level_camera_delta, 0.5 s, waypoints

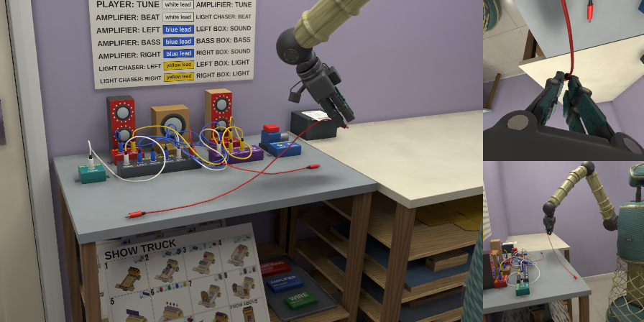R 268 331 1270, 60 77 20, 3 -28 96, 11. Base. Camera 503, 1 34 94, 100 -3 0

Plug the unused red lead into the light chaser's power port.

R446484529513524533489 B500500500
